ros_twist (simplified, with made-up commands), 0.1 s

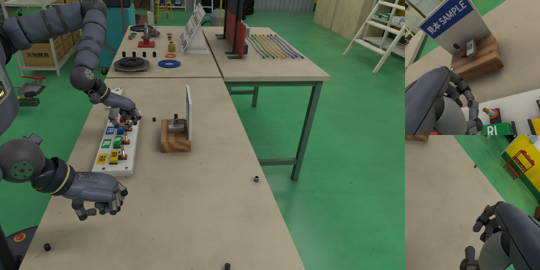R 399 -420 123, 6 1 -100, 96 26 6, 15, tips 17 26 106, 17 68 108, 7 44 74, -10 40 66, -21 39 59. L 461 18 79, 6 1 -100, -98 -17 -6, 3, tips 18 -33 106, 18 -58 108, 7 -45 63, -10 -42 56, -22 -42 51. Base. Camera 475 -926 621, 22 82 -52, 97 -24 3

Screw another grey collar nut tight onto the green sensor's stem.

right_twist: {linear: {x: 0.000, y: 0.000, z: 0.000}, angular: {x: 0.00, y: 0.00, z: 0.00}}
right_gripper: {position: 0.014}
right_thumb: {thumb_x: 0.000, thumb_y: 0.000, thumb_z: 0.000}
right_index: {index_x: 0.000, index_y: 0.000, index_z: 0.000}
right_middle: {middle_x: 0.000, middle_y: 0.000, middle_z: 0.000}
right_ring: {ring_x: 0.000, ring_y: 0.000, ring_z: 0.000}
right_little: {little_x: 0.000, little_y: 0.000, little_z: 0.000}
left_twist: {linear: {x: -0.012, y: -0.006, z: -0.007}, angular: {x: 0.00, y: 0.00, z: 0.00}}
left_gripper: {position: 0.000}
left_thumb: {thumb_x: 0.000, thumb_y: 0.000, thumb_z: 0.000}
left_index: {index_x: 0.000, index_y: 0.000, index_z: 0.000}
left_middle: {middle_x: 0.000, middle_y: 0.000, middle_z: 0.000}
left_ring: {ring_x: 0.000, ring_y: 0.000, ring_z: 0.000}
left_little: {little_x: 0.000, little_y: 0.000, little_z: 0.000}
cmd_vel: {linear: {x: 0.000, y: 0.000}, angular: {z: 0.00}}
